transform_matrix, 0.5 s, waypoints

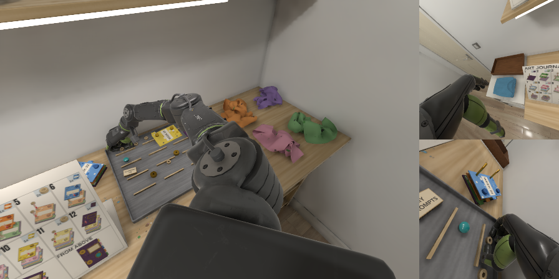R 566 -517 3, 12 -17 -98, 81 58 0, 10, tips 18 29 106, 18 65 107, 6 44 74, -10 40 66, -22 39 59. L 497 221 524, 0 0 -100, -100 0 0, 96, tips 15 12 123, 21 -106 124, 4 -106 125, -13 -107 122, -28 -104 102. Base. Head -75 45. Camera 44 -80 621, 18 -69 -70, -97 -26 0
right matrix: -0.571 0.812 0.121 0.566 0.793 0.584 -0.174 -0.517 -0.212 -0.003 -0.977 0.003; gripper: 0.010; thumb: 0.018 0.029 0.106; index: 0.018 0.065 0.107; middle: 0.006 0.044 0.074; ring: -0.010 0.040 0.066; little: -0.022 0.039 0.059
left matrix: 0.000 -1.000 -0.002 0.497 -1.000 0.000 0.000 0.221 0.000 0.002 -1.000 0.524; gripper: 0.096; thumb: 0.015 0.012 0.123; index: 0.021 -0.106 0.124; middle: 0.004 -0.106 0.125; ring: -0.013 -0.107 0.122; little: -0.028 -0.104 0.102
base: 0.000 0.000 0.000
head: -1.309 0.779

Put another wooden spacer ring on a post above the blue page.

right matrix: -0.571 0.812 0.120 0.566 0.793 0.583 -0.174 -0.518 -0.212 -0.004 -0.977 0.003; gripper: 0.003; thumb: 0.018 0.032 0.106; index: 0.018 0.061 0.108; middle: 0.006 0.044 0.075; ring: -0.010 0.040 0.065; little: -0.021 0.039 0.059
left matrix: 0.001 -1.000 -0.002 0.497 -1.000 -0.001 -0.001 0.221 0.001 0.002 -1.000 0.524
